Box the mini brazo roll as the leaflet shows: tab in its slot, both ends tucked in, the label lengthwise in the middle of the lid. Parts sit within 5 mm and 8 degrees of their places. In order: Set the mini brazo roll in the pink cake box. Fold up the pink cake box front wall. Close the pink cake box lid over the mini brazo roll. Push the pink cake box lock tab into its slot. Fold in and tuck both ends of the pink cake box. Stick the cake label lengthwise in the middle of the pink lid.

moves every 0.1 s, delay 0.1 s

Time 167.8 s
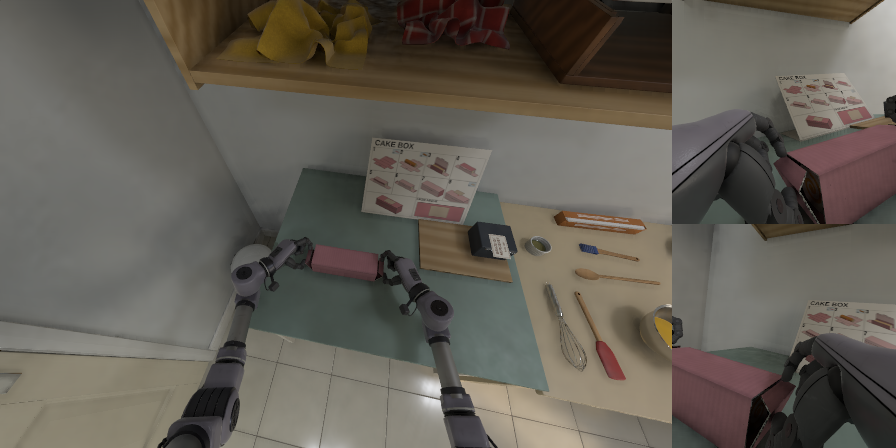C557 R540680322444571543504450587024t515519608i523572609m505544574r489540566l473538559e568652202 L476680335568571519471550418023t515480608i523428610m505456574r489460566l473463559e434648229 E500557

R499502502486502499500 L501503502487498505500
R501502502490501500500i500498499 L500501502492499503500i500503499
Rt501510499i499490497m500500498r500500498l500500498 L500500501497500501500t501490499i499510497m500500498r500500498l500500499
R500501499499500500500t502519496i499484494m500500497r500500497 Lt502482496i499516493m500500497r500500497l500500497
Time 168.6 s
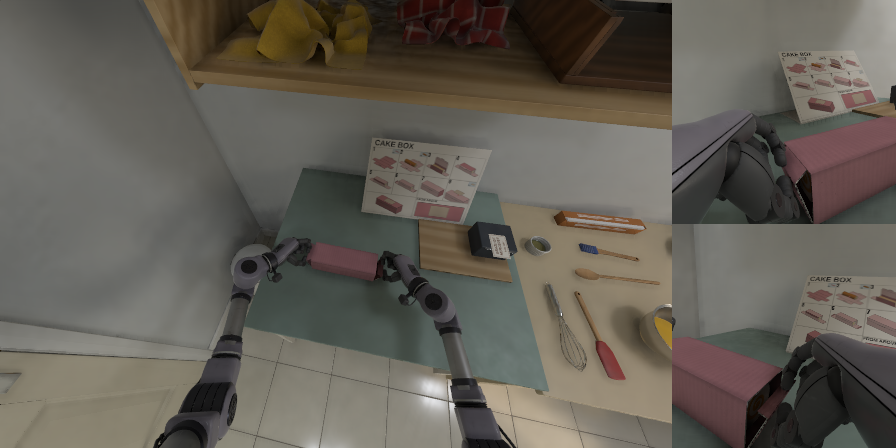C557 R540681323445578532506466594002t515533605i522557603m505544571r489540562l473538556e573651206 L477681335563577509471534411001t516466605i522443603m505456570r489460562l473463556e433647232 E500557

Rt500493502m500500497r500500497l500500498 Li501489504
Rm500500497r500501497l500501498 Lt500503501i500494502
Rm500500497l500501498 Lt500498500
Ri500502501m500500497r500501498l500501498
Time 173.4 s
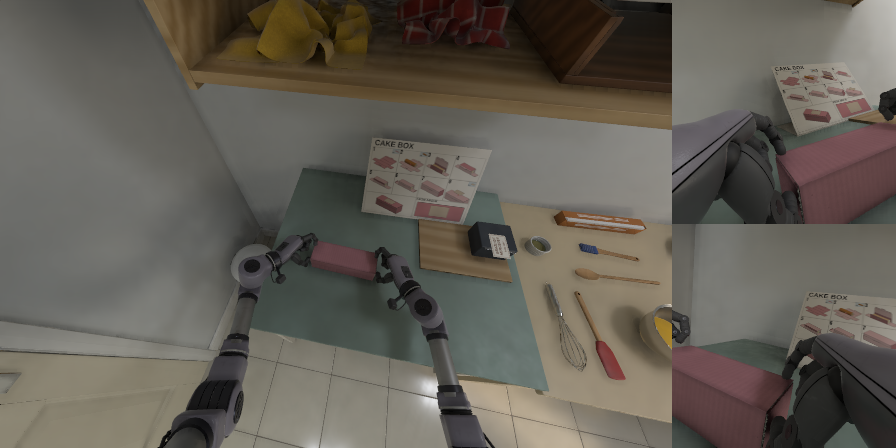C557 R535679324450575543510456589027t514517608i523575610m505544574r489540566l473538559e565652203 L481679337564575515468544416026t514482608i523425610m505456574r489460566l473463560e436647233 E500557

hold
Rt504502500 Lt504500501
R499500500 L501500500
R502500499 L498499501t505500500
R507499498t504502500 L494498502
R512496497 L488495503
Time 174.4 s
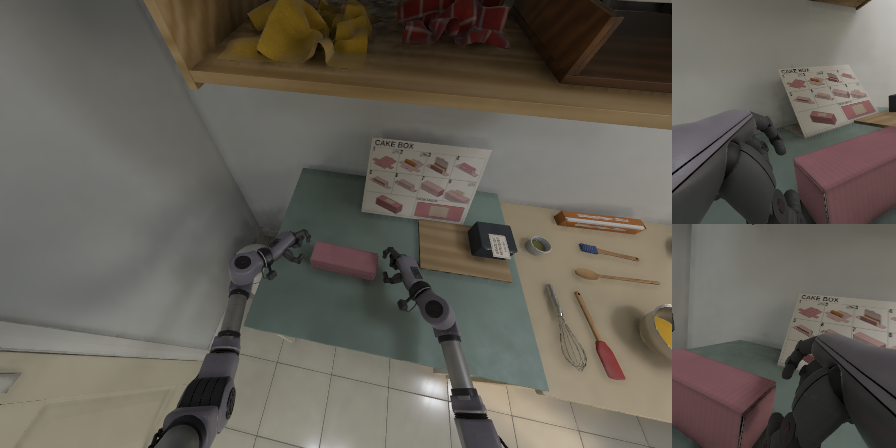C557 R542676322449575543510456589025t517519609i523575610m505544574r489540566l473538559e572651201 L474676339565575515468544416026t517482608i523425610m505456574r489460566l473463560e432646234 E500557

hold
R500500500
hold
R505500499501501499500t500499500 L499499500
R517501495502504497500 L498495500
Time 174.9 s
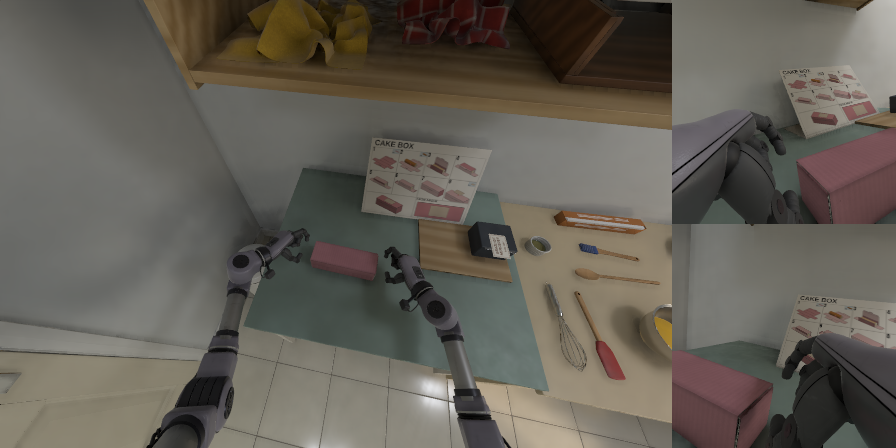C557 R543675322449575543510456589026t516518609i523575610m505544574r489540566l473538559e573651201 L473675339565575515468544416026t516482608i523425610m505456574r489460566l473463560e431646235 E500557

R528501492504506495500t500499500i500501500 L497490500
R534499490505508494500 L496483501
R536498489506509493500t500499500i500501500 L495478503t499503500i500498500
R537496487506508492500 L495479506499501500500
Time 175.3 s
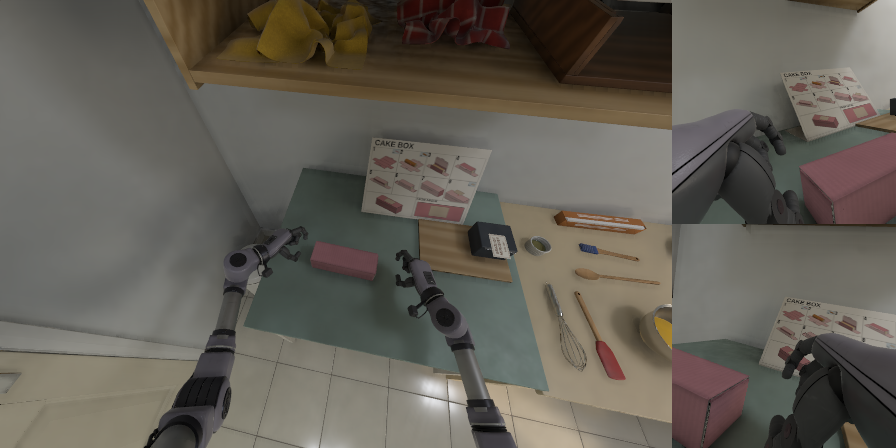C557 R554675319458576551515451586027t515518609i524576610m505544574r489540566l473538559e580649195 L472671339564575515468544416026t516482608i523425610m505456574r489460566l473463560e429646235 E500557

R538495486506508491500t500498500i500501500 L496483507497503501500t500502500
R537493486506508492500t500499500e517490480 L498487508495504501500t500503504i500496504
R533492487506508492500e508493481 L499492507493504501500t500501502i500498502
R527494489504507493500t500499500i500501500e517488486 L500494506494504501500t500504505i500496505
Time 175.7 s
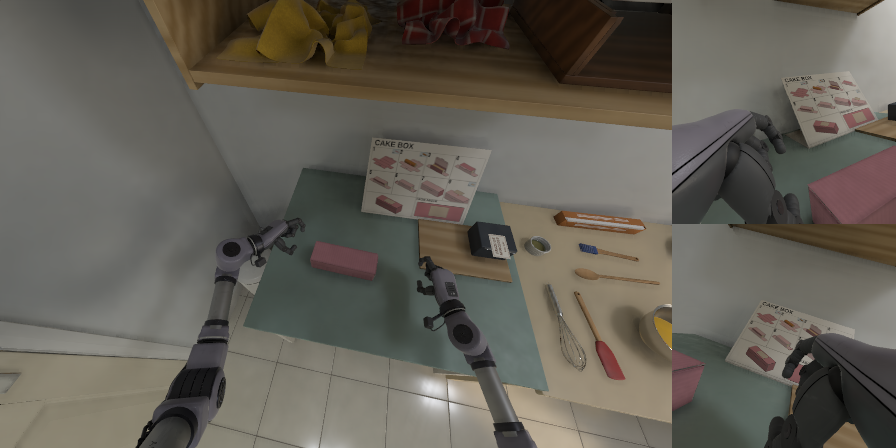C557 R571673313474575561518441579029t515516609i524577610m505544574r489540566l473538559e589644186 L471663342564576509465540415031t515485610i524422611m505456574r489460566l473463560e426643240 E500557

R520494491504505495500e521486491 L500496505496503501500i500497505
R517493493504504496500e516490493 L501497504497503501500t500503503
R515495492503504496500e512491493 L500497503497503501500t500502502i500499501
R517493491503504495500t500499501i500501501 L499496505497502501500t500503504i500498503
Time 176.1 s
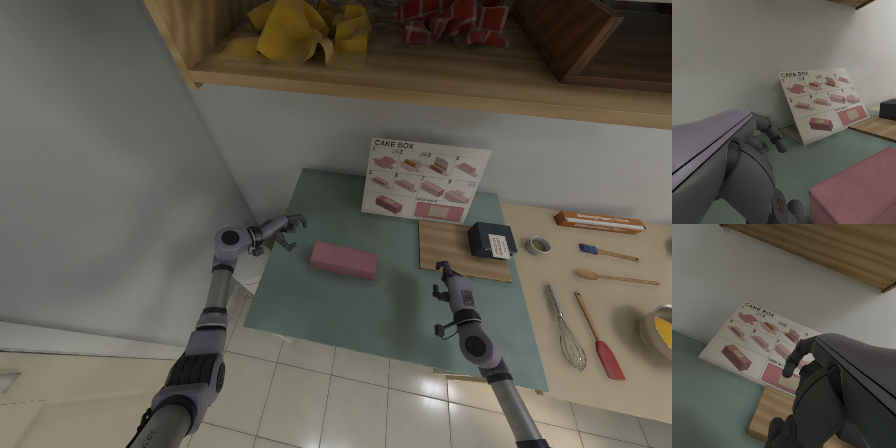C557 R581670309486573567519435574030t515515609i524577610m505544574r489540566l473538559e597639180 L471661344563578500460533415037t515489614i524417617m505456574r489460566l473463560e426640246 E500557

R524488488504506493500 L501495507495503501500t500503504i500497503
R529485485505507492500i500501501 L501495508494504501500t500502503i500498503
R527484485505506492500 L500494509494505502500t500503505i500497505
R524484486505506492500t500499501i500501501 L501494509494505502500t500502503i500498503
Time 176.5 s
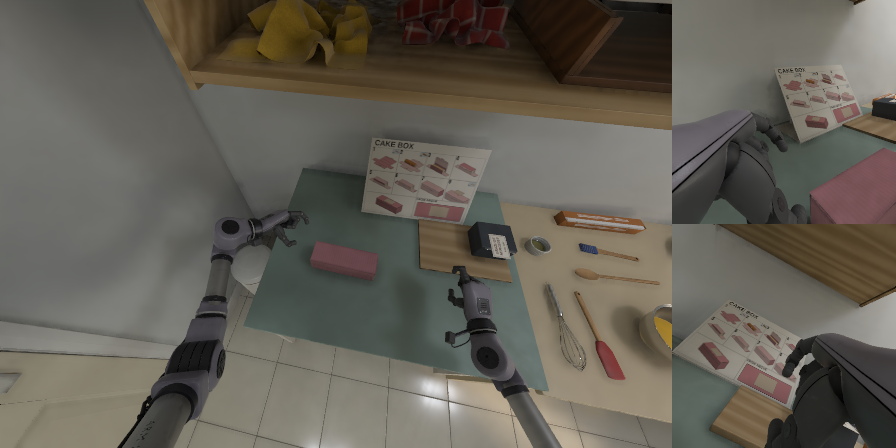C557 R592665303499569572518429568031t515515610i524578611m505544574r489540566l473538559e604632175 L471659346562578492455527415042t515493619i524414620m505456574r489460566l473463560e426635252 E500557

R521485488505506492500 L501494509494504502500t500504504i500496504
R518487488504505493500t500499501 L500495507495503501500t500502502i500498502
R516487489504505494500 L500496505497503501500t500503501i500497501
R511491493503504496500 L501498502498502501500t500502500
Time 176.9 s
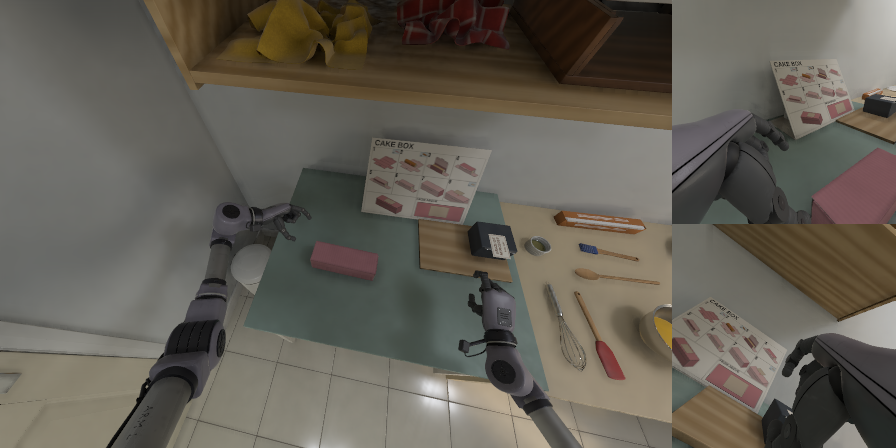C557 R602658297513564576515423562033t515514611i524580612m505544574r489540566l473538559e613623172 L471657350559578481449518416049t515497624i524409626m505456574r489460566l473463560e427628261 E500557

R505496497
hold
R500500500
hold
Rt500500501i500501502
Rt500496506i500506508m500500510
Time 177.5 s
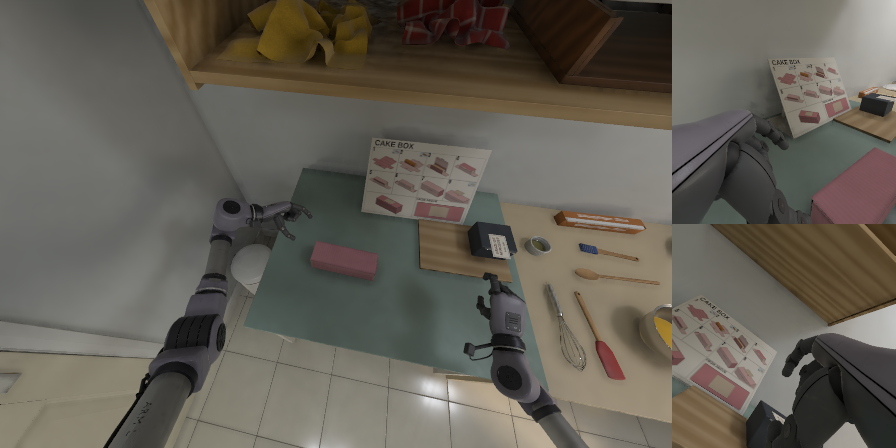C557 R605655295518561577514421560033t515513611i524580612m505544574r489540566l473538559e615620171 L471656350558579479448516416051t515499624i525408625m505456574r489460566l473463560e428627263 E500557

Rt500488512i501515513m500511532
Rt500480511i502519510m500540546
Rt500480505i501514504m500553537
Rm500544515
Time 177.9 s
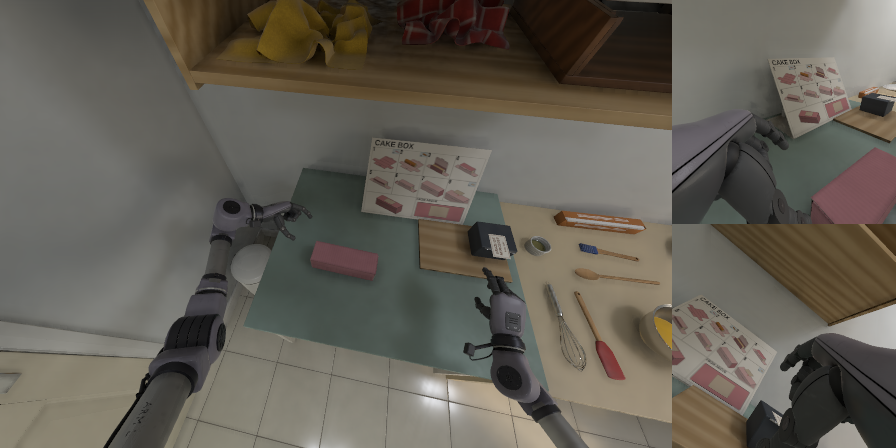C557 R605655295518561577514421560073t515496624i525600626m505568618r489540566l473538559e615620171 L471656350558579479448516416051t515499624i525408625m505456574r489460566l473463560e428627263 E500557

Ri500504499m500525502
Rm500513500
Rm500506500
B500497501
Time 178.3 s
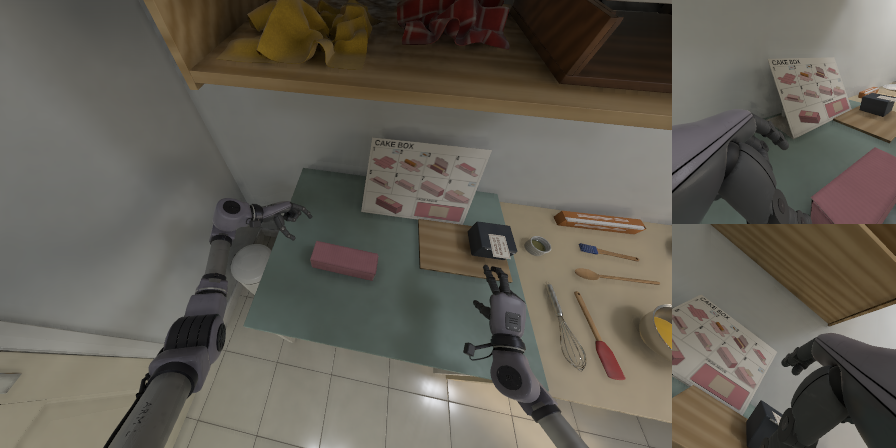C557 R605655295518561577514421560096t515488623i526605625m505605626r489540566l473538559e615620171 L471656350558579479448516416051t515499624i525408625m505456574r489460566l473463560e428627263 E500557

B501486502
B503471504
B505458506
B506449508
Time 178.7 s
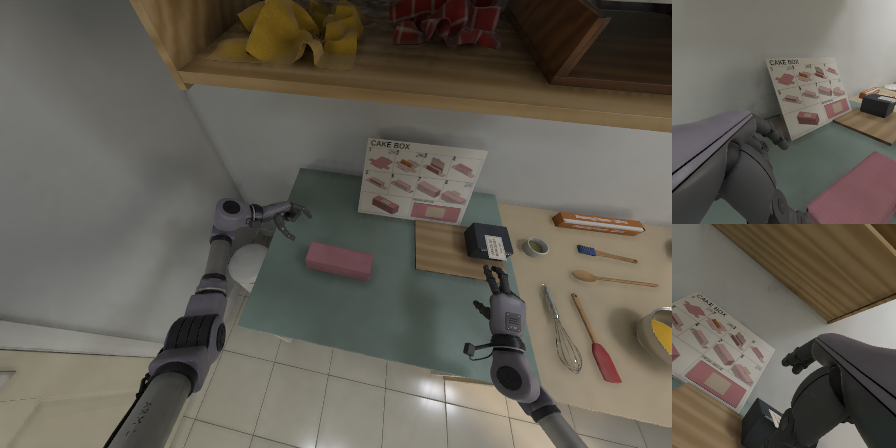C557 R605654305516561577512421560096t515488623i526605624m505606625r489540566l473538559e617619180 L470655355559579481450516415051t515499624i525408625m505456574r489460566l473463560e427626267 E500557

B506446509
B505449508
B504457507
B503471505
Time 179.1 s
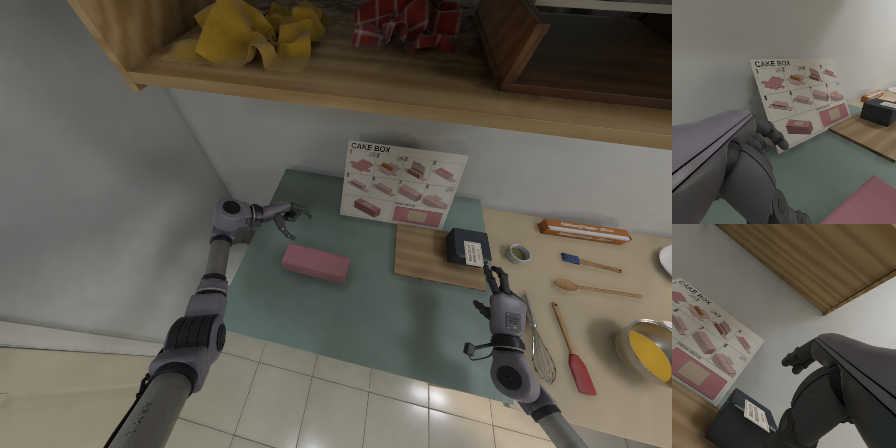C557 R608657300518561577514421560096t515488623i526605624m505606625r489540566l473538559e616621175 L473658353558578479448516416051t515499624i525408625m505456574r489460566l473463560e428629266 E500557

B502488502
hold
hold
hold
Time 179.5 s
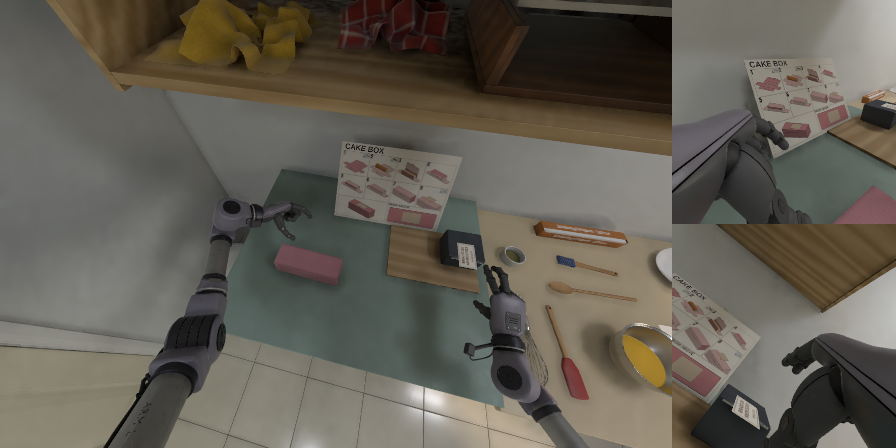C558 R605657294517561577513421560096t515488623i526605624m505606625r489540566l473538559e618622170 L470658346558579480449516415051t515499624i525408625m505456574r489460566l473463560e429629258 E500557

hold
hold
hold
R500501501t500501500i500499500m500499500
R501503502t500505501i500498501m500498500
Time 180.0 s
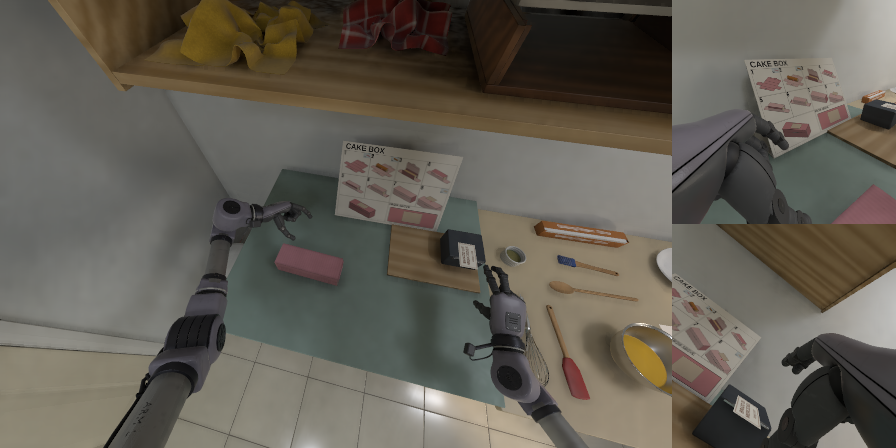C558 R606657294517561577513421560096t515488623i526605624m505606625r489540566l473538559e618622170 L471658346558579480449516416051t515499624i525408625m505456574r489460566l473463560e429629258 E500557

R501506504t500520504i499489503m500488501r500500498l500500498
R501508506t500505501i500495501m500498500r500499500l500500501
R501510507t500503500i500497500m500498500r500500501l500500501
R501510507i500499498m500497499r500500501
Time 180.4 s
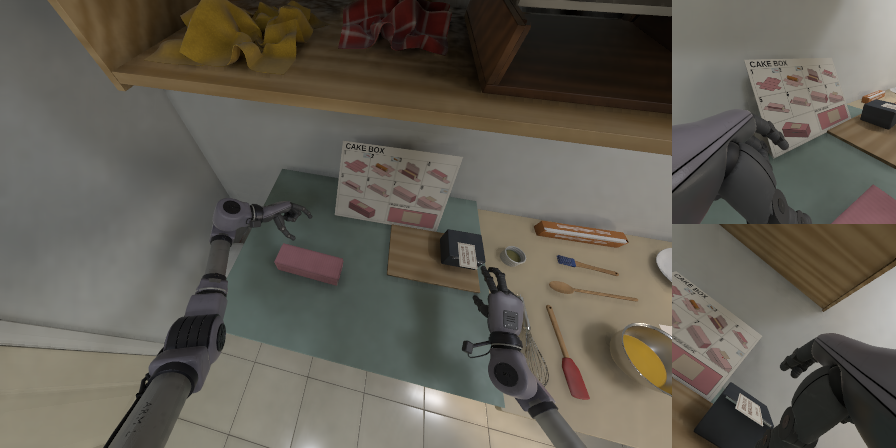C558 R606660296517561577513421560082t515501626i525597627m505599626r489540565l473538559e616624171 L471658346558579480449516415051t515499624i525408625m505456574r489460566l473463560e429629258 E500557

R502510507t500501499i500495499m500492499
R502510507t500503500m500490500
R501510507t500506499i499495500m500494500
R501510507t500509500i499493500m500494500
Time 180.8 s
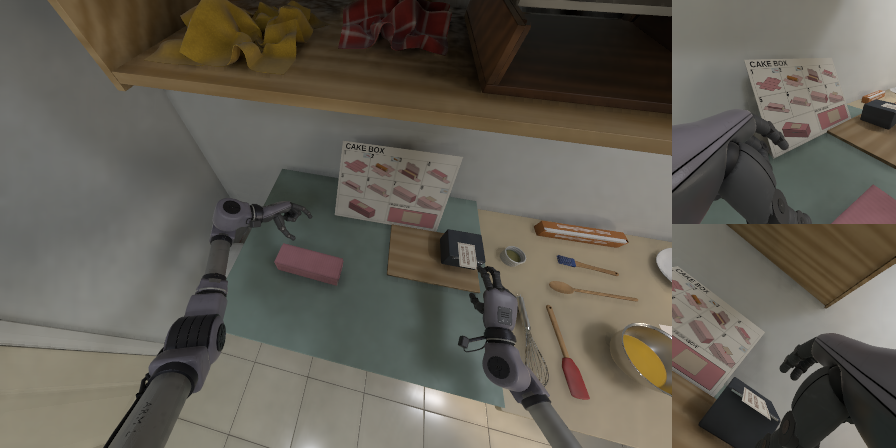C558 R607664299517561577513421560078t515500625i525593625m505592625r489540566l473538560e613628173 L471658346558579480449516415051t515499624i525408625m505456574r489460566l473463560e429629258 E500557

R502510506t500510500i499491500m500495500
R502510507t500510500m500494500
R501509506t500509500i499494500m500493500
R501508506t500503500i499495500m500491500
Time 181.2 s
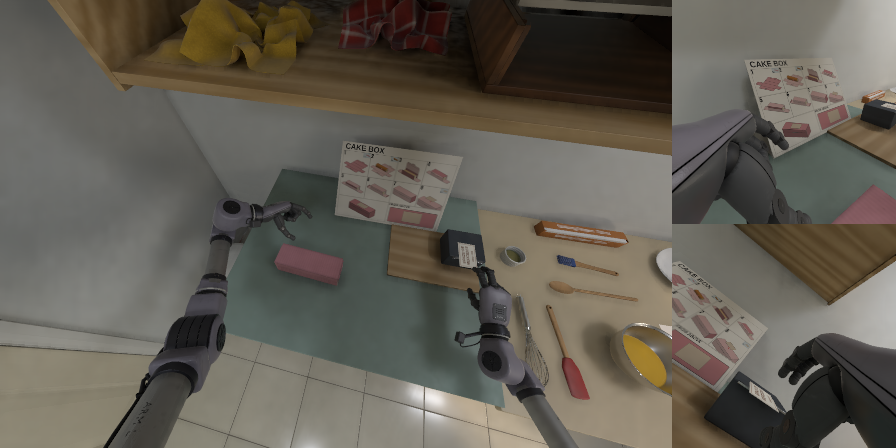C558 R607669302517561577513421560058t515511625i524584625m505585625r489540566l473538560e611632176 L471658346558579480449516416051t515499624i525408625m505456574r489460566l473463560e429629258 E500557

R501507504t500503500i499495500m500495500
R501504503t500503500i500495500m500495500
Ri500495500
Rt500508499i500496500m500495499r500500499l500500499
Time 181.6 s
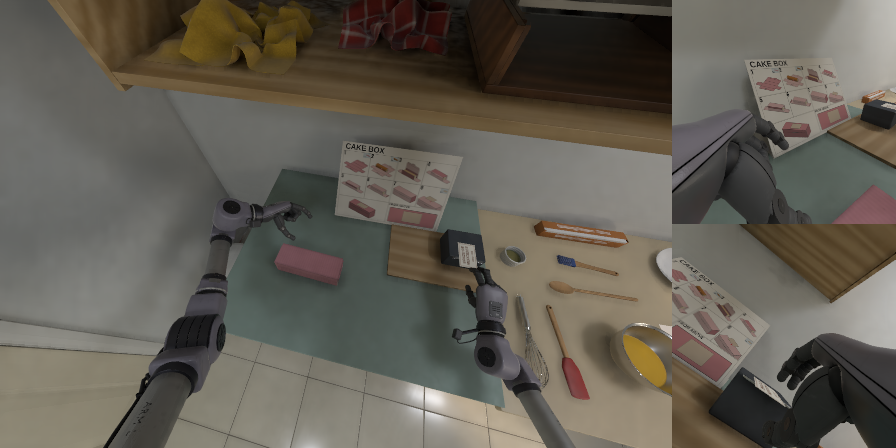C558 R608671304517561577513421560045t515517625i523578625m505577625r489540566l473538560e609634178 L471658346558579480449516416051t515499624i525408625m505456574r489460566l473463560e429629258 E500557

Rt501519496i499491499m500490498r500500497l500500497
Rt500501500i500499500m500499500r500500501l500499500
Rt500493501i500502500m500504501r500500501l500500501
hold
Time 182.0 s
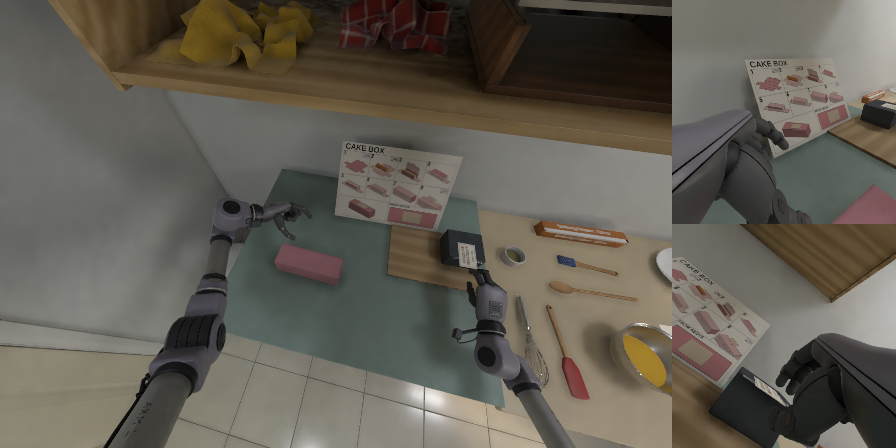C558 R608671304517561577513421560025t516529623i523570625m505569624r489540565l473538558e609634178 L471658346558579480449516416051t515499624i525408625m505456574r489460566l473463560e429629258 E500557

hold
R500500501
hold
hold
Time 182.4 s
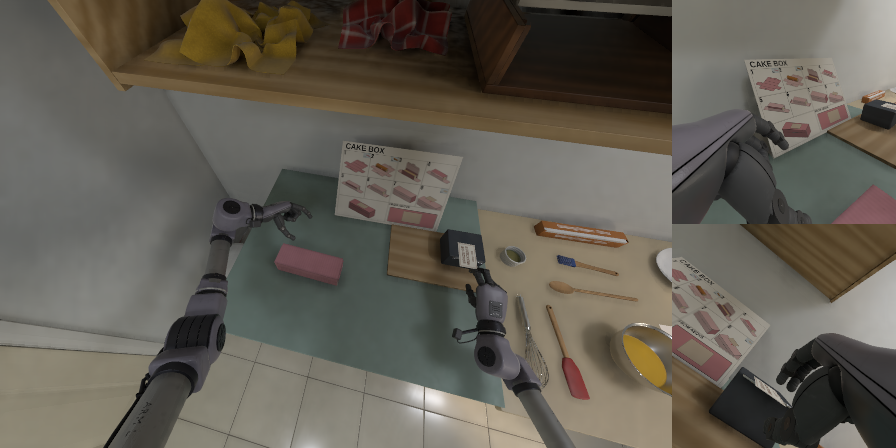C558 R608671304517561577513421560040t515519624i523574625m505575625r489540566l473538559e609634178 L471658346558579480449516416051t515499624i525408625m505456574r489460566l473463560e429629258 E500557

hold
R500501505t500502500m500499500
R502503510t500507499i500498500m500497499r500500499l500500499
R503504516t500503500m500497500r500500501l500499500
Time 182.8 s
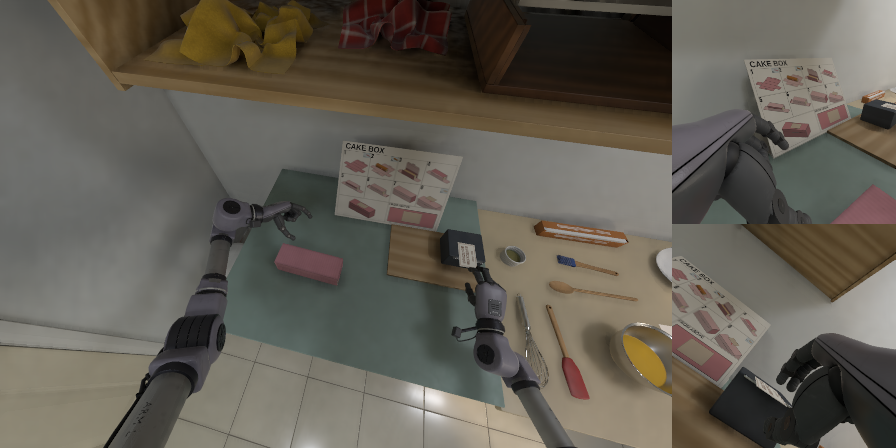C558 R608672306517561577513421560038t515521624i523574625m505574625r489540566l473538559e609634179 L471658346558579480449516415051t515499624i525408625m505456574r489460566l473463560e429629258 E500557

R504504519t500502500i500499500m500499500r500500501l500499500
R504503519t500505499i500497500m500498500r500500499l500500499
R504502516t500501500i500498500m500498500r500500499l500501500
R503501511499500500500i500499500m500499500
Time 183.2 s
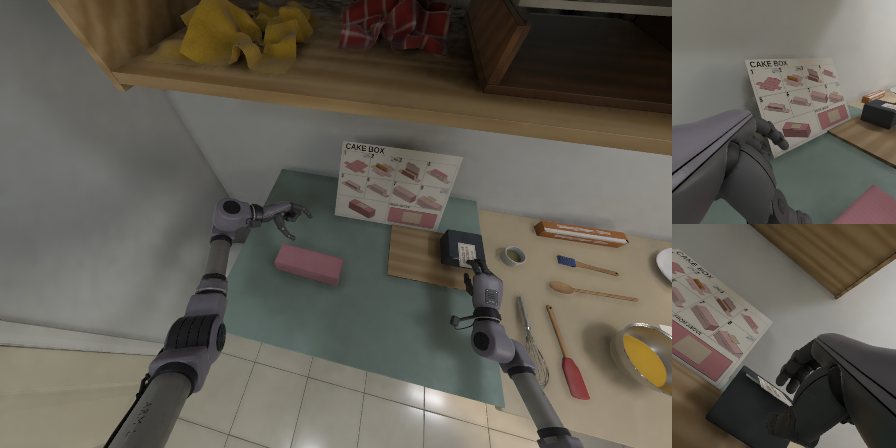C558 R610673314517561577513421560030t515526624i523571625m505571625r489540566l473537559e607637186 L471658346558579480449516415051t515499624i525408625m505456574r489460566l473463560e429629258 E500557

R502501508t500504500i500498500m500497500r500500499l500500499
R501499504t500501500m500498500r500500501l500500501
R500498501t500503500i500495500m500495500
R500497500t500505500i499493500m500493500l500500501
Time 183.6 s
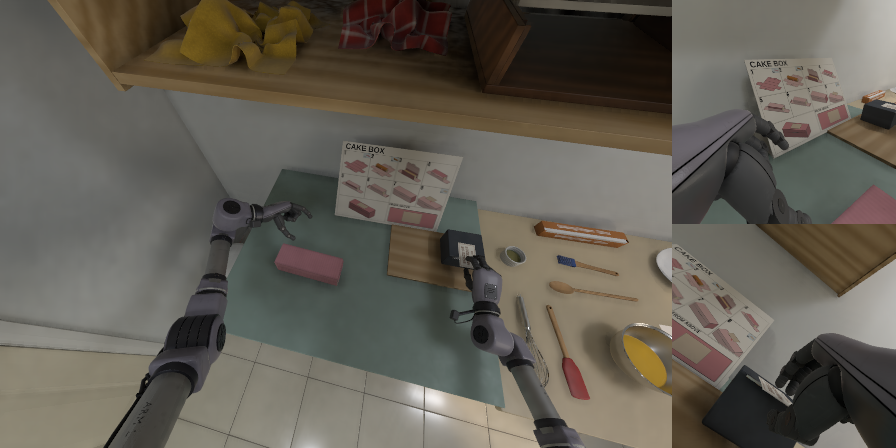C558 R610673316517562577513421560026t515528624i522569625m505568625r489540566l473538559e607638189 L471658346558579480449516416051t515499624i525408625m505456574r489460566l473463560e429629258 E500557

R500497500t500508500i499491500m500491500
Rt500502500i500499500m500499500r500500499
Rt500498500i500500501m500500501r500500499
Rt500500501i500498500m500498500r500501500
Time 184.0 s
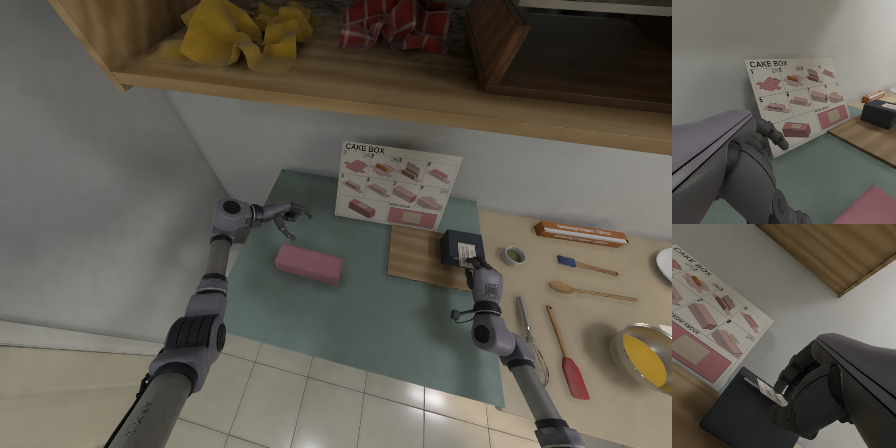C558 R610672316517562577513421560014t515533624i522562625m505562625r489540566l473538560e607638189 L471658346558579480449516416051t515499624i525408625m505456574r489460566l473463560e429629258 E500557

Rt500503501i499494500m500495500r500500501
Ri499493500m500495500
Rt500506500i499494500m500495500
Rt500506500i499493500m500495500
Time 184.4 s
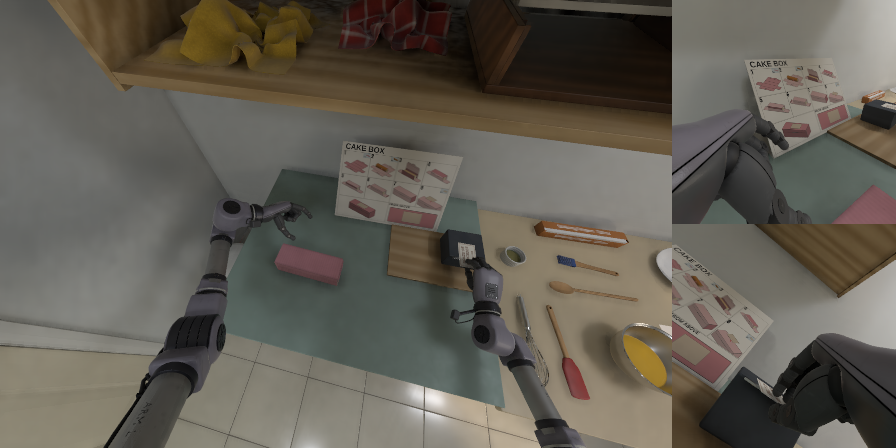C558 R610672316517562577513421560007t515535625i521557626m505557625r489540566l473538560e607638189 L471658346558579480449516416051t515499624i525408625m505456574r489460566l473463560e429629258 E500557

Rt500506500m500495500
Rt500503499i500496499m500499499
Rt501509497i500495498m500496498r500500499l500500499
R500500501t501511496m500496497r500500497l500500498
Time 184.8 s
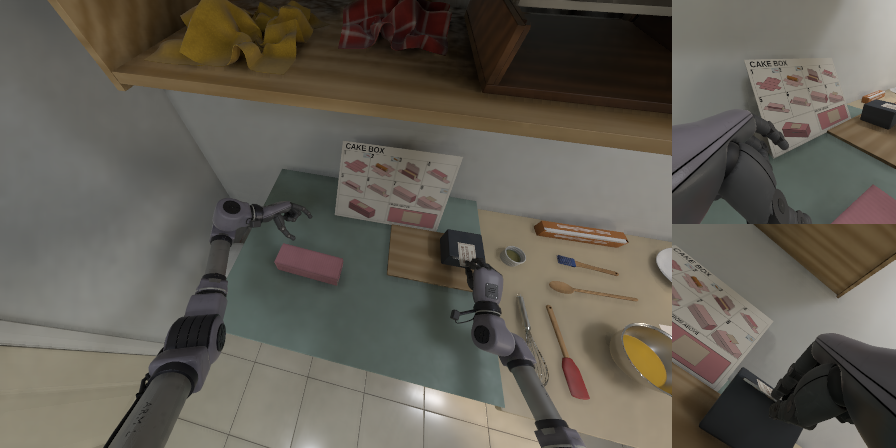C558 R610672316517562577513421560003t515536626i521553626m505554626r489540566l473538560e607638189 L471658346558579480449516416051t515499624i525408625m505456574r489460566l473463560e429629258 E500557

R500498500i500497498l500500497
R500496501i500496498m500498499r500500497
R500491501t501509497i500495498m500498499r500500497l500500498
R500485501t501510497i500495498m500498499r500500497l500500498
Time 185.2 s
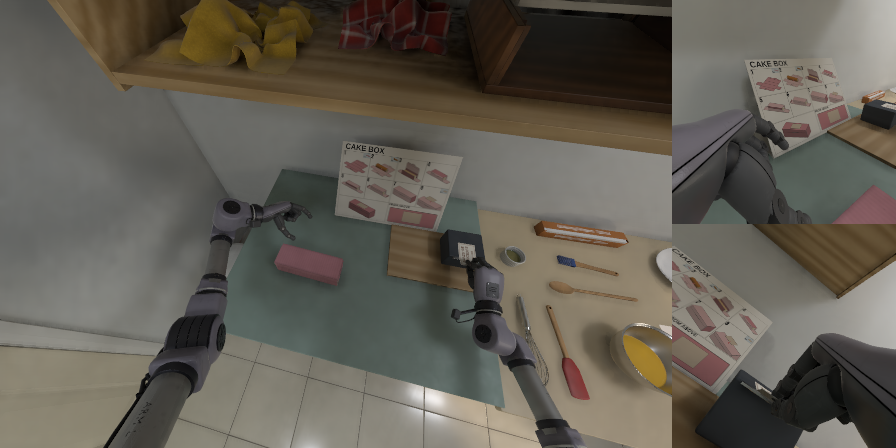C558 R610670317517562577513421560000t515539624i521551626m505553624r489540563l473538557e607638188 L471658346558579480449516416051t515499624i525408625m505456574r489460566l473463560e429629258 E500557

R500480498t502511497i500495498m500497499r500500497l500500498
R499477494t502513496i500495498m500495499r500501498l500501498
R497472489
R496470485t502515494i500494497m500494497r500501498l500501498
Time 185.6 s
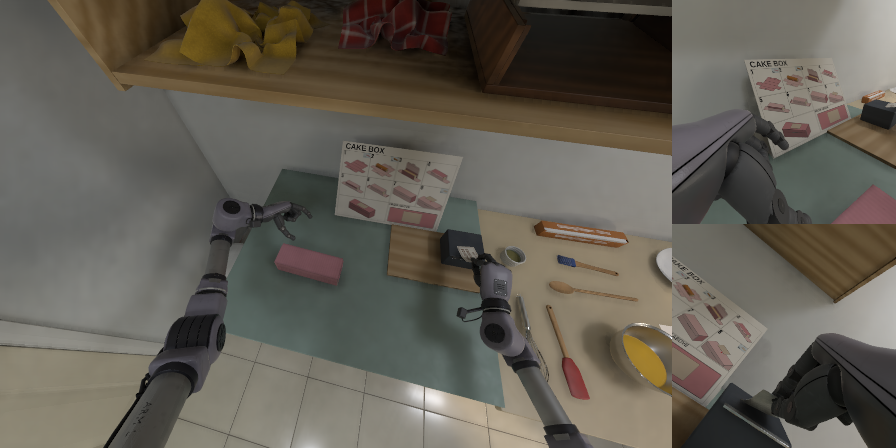C558 R610661315516562577513422561000t515540624i521550625m505552625r488541559l473538554e610635186 L471658346559579480449516416051t515499624i525408625m505456574r489460566l473463560e429629258 E500557

R497475486
R498482490
R499491495t503515495i500495498r500501498l500501499
hold
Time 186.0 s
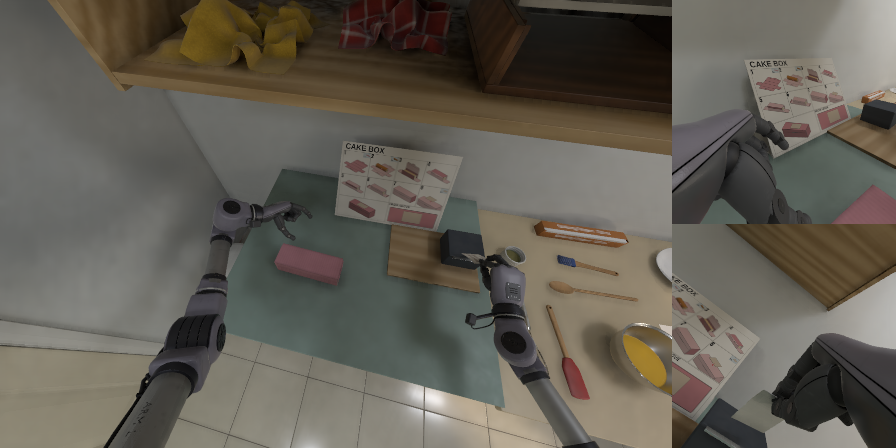C558 R609651310516562577513422561000t514539624i521549625m505551625r488541557l473539552e615630180 L471658346559578480449516416051t515499624i525408625m505456574r489460566l473463560e429629258 E500557

R499500500
hold
R499500500
R495499501500498499500
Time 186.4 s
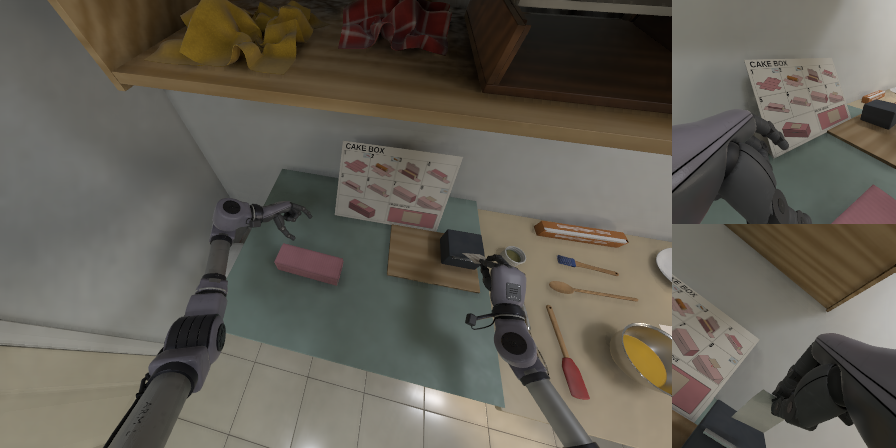C558 R609651309517562577513421560000t515539624i521549625m505551625r488542556l472540552e615629180 L471658346558579480449516416051t515499624i525408625m505456574r489460566l473463560e429629258 E500557

R489499502499495499500
R480500503497491498500
R471500504496487498500
R462499506496485498500
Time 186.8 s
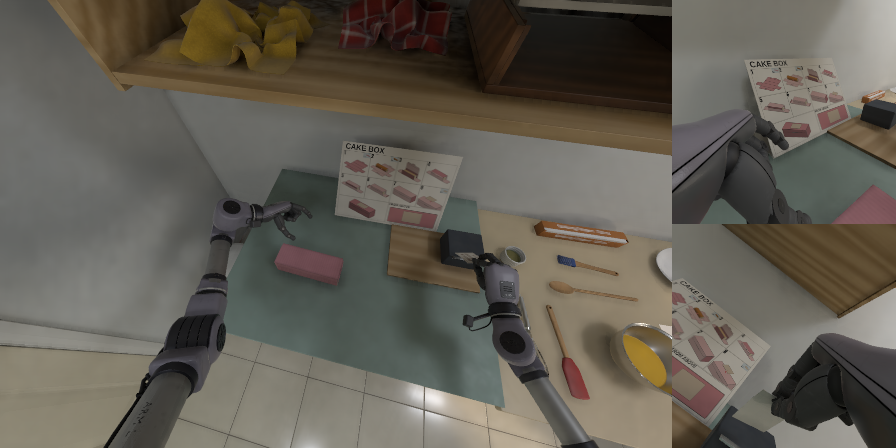C558 R602651310511564576505423563000t515539624i521549625m505551625r488542556l472540552e614630181 L471658346558579480449516416051t515499624i525408625m505456574r489460566l473463560e429629258 E500557

R457498507496484498500
R455499507497484500500e483516509
R454499507498483500500e481517512
R455499507498484500500
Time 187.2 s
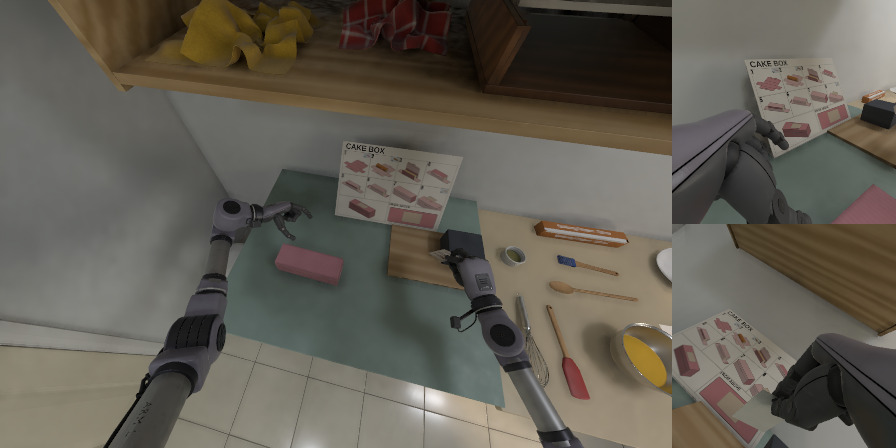C558 R582651313494567574488426566000t515539624i521549625m505551625r488542556l472540552e608636184 L471658346558579480449516415051t515499624i525408625m505456574r489460566l473463560e429629258 E500557

R453499507499484501500
R454499507500483502500
R455499507500483502500
R455499508500483501500
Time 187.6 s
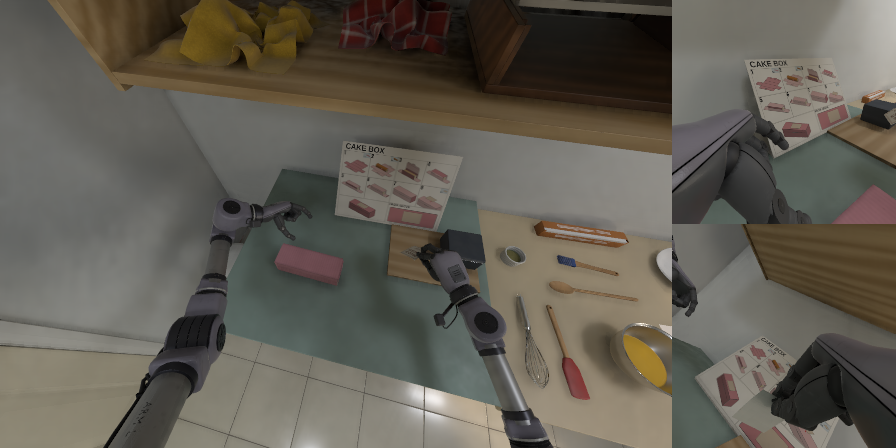C558 R561651316476567570473426562000t515539624i521549625m505551624r488542556l472540552e596645190 L471658346558579480449516416051t515499624i525408625m505456574r489460566l473463560e429629258 E500557

R455500508500483501500
R455500507500483502500
R454500507501482502500
R455500508501482502500
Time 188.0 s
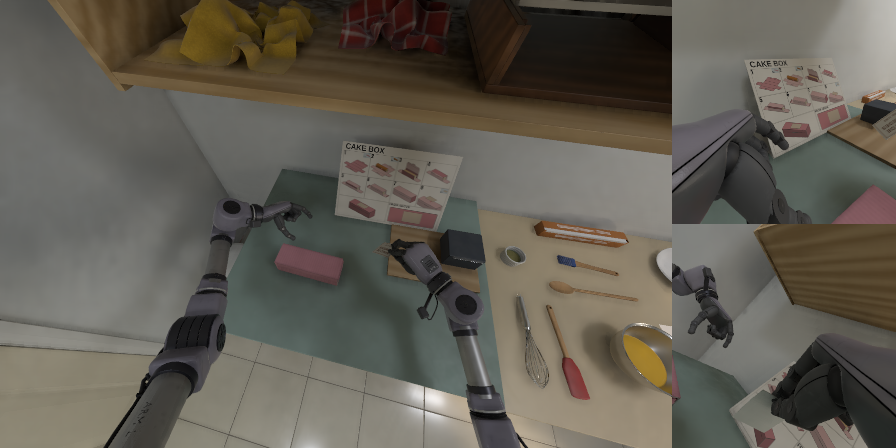C558 R541651319458566562459425552000t515539624i521549625m505551624r488542556l472540552e582651200 L471658346558579480449516415051t515499624i525408625m505456574r489460566l473463560e429629258 E500557

R456500508501482502500
R464500507501484501500
R473500505500488501500
R478500504500490501500
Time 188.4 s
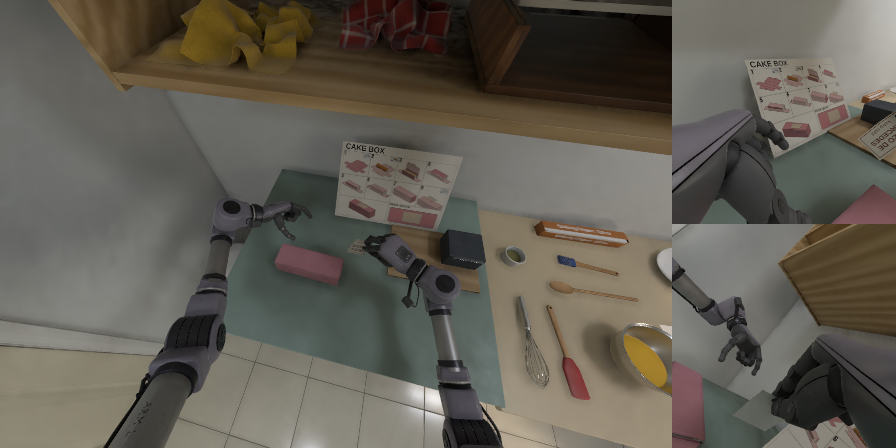C558 R523651322443564551449423539000t515539624i521549625m505551624r488542556l472540552e568653212 L471658346558579480449516415051t515499624i525408625m505456574r489460566l473463560e429629258 E500557

R477500505500489501500t504516494m500496498r500501500l500500499
R471500506500486502500
R466500507500484502500
R467500507499484502500
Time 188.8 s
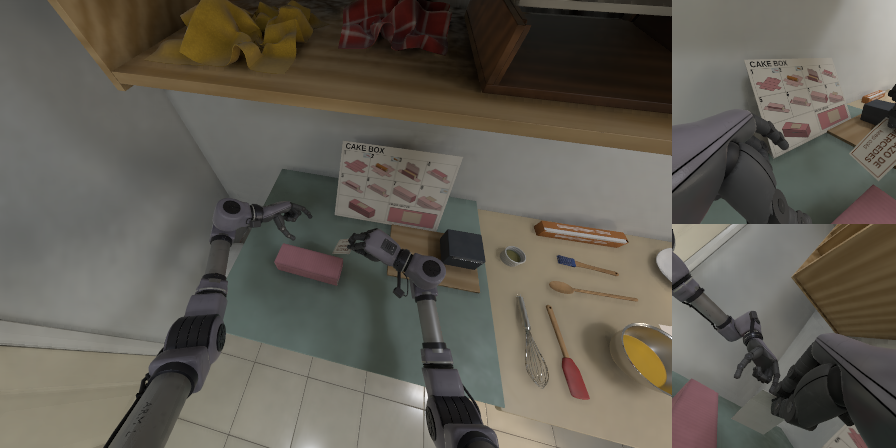C558 R511651324433562539445422529000t515539624i521549625m505552625r488543556l472540551e561652221 L471658346558579480449516415051t515499624i525408625m505456574r489460566l473463560e429629258 E500557

R475500506498487501500
R483499503499491501500
R489499501499494501500
R495500501
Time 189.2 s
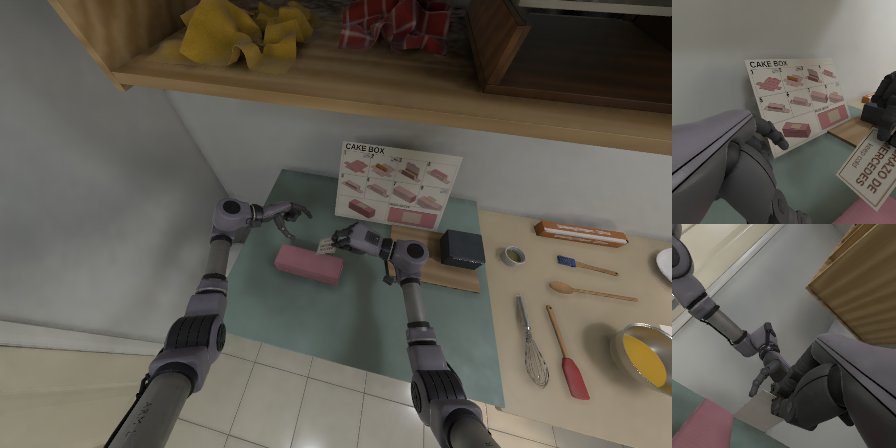C558 R500650325426561526442421520000t515540624i521549625m505552625r488543556l472540551e554648233 L471658346558579480449516416051t515499624i525408625m505456574r489460566l473463560e429629258 E500557

R499500501500499500500
R500500500
hold
B500501501
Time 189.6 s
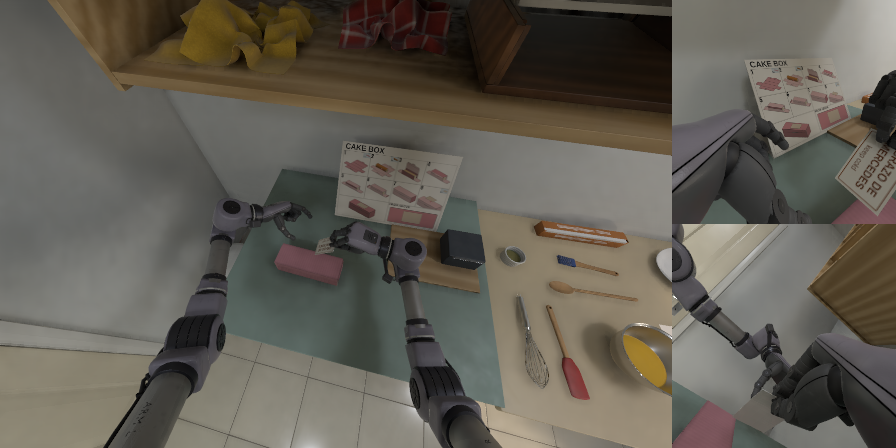C558 R499650326425561525442421519000t515539624i521549625m505552625r488543556l472540551e554647235 L471658346558579480449516416051t515499624i525408625m505456574r489460566l473463560e429629258 E500557

B496508506
B491518514
B488523518
B491517514
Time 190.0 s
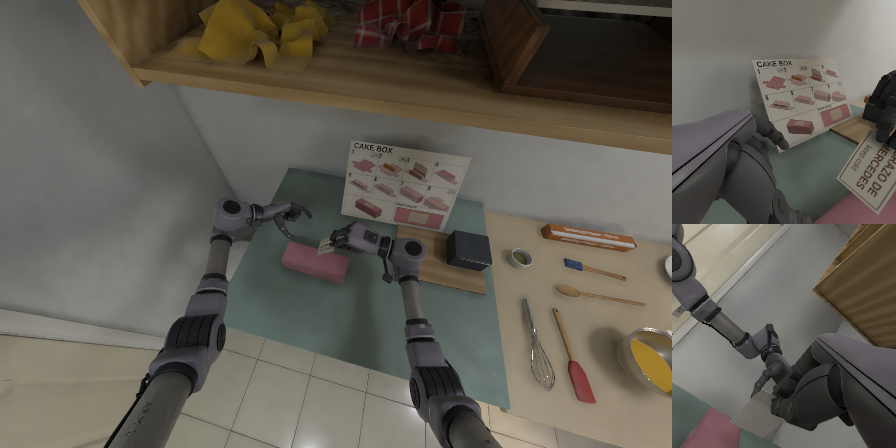C557 R495650327425561523441421518000t515539624i521549625m505552625r488543556l472540551e552647237 L466658348559579480450516415051t515499624i525408625m505456574r489460566l473463560e427629260 E500557

hold
hold
hold
hold
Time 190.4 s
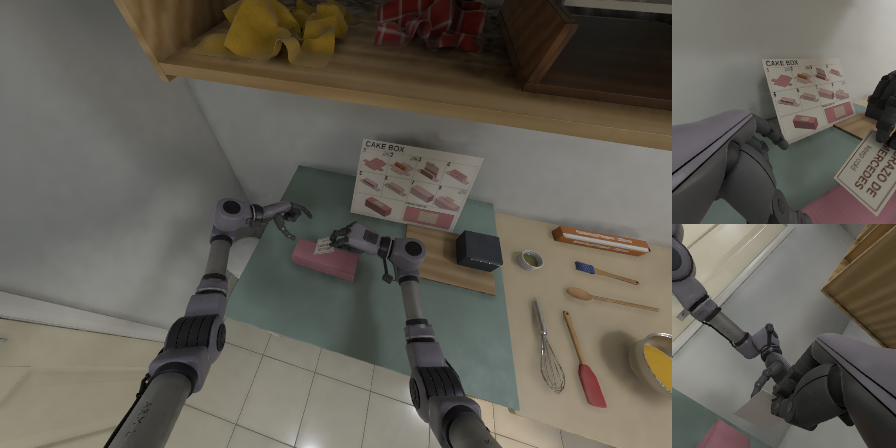C558 R501654326425562525441421519000t515539624i521549625m505552625r488543556l472540551e554651235 L472662347559578480449516416051t515499624i525408625m505456574r489460566l473463560e430633259 E500557

hold
hold
hold
hold
